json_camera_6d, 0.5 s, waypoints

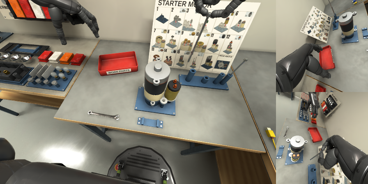R 175 -189 278, -9 60 79, -79 -53 32, 1, tips 17 34 107, 19 56 109, 6 44 69, -10 41 62, -22 40 56. L -198 -189 372, 3 54 84, -91 37 -20, 94, tips 15 8 124, 24 -101 125, 6 -102 125, -10 -41 66, -21 -39 59. Base. Camera 1269, -2 -54 -84
{"right": {"position": [0.175, -0.189, 0.278], "rotation": [-0.613, 0.596, -0.519, -0.785, -0.531, 0.318], "gripper": 0.001, "thumb": [0.017, 0.034, 0.107], "index": [0.019, 0.056, 0.109], "middle": [0.006, 0.044, 0.069], "ring": [-0.010, 0.041, 0.062], "little": [-0.022, 0.040, 0.056]}, "left": {"position": [-0.198, -0.189, 0.372], "rotation": [0.417, 0.756, -0.504, -0.908, 0.366, -0.202], "gripper": 0.094, "thumb": [0.015, 0.008, 0.124], "index": [0.024, -0.101, 0.125], "middle": [0.006, -0.102, 0.125], "ring": [-0.010, -0.041, 0.066], "little": [-0.021, -0.039, 0.059]}, "base": [0.000, 0.000, 0.000]}

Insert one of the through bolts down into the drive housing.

{"right": {"position": [0.063, -0.194, 0.243], "rotation": [-0.370, 0.706, -0.604, -0.927, -0.324, 0.188], "gripper": 0.000, "thumb": [0.018, 0.039, 0.104], "index": [0.019, 0.051, 0.106], "middle": [0.006, 0.044, 0.069], "ring": [-0.010, 0.040, 0.062], "little": [-0.021, 0.040, 0.056]}, "left": {"position": [-0.198, -0.188, 0.372], "rotation": [0.417, 0.756, -0.505, -0.908, 0.366, -0.203], "gripper": 0.094, "thumb": [0.015, 0.008, 0.124], "index": [0.024, -0.101, 0.125], "middle": [0.006, -0.102, 0.125], "ring": [-0.010, -0.041, 0.066], "little": [-0.021, -0.040, 0.059]}, "base": [0.000, 0.000, 0.000]}
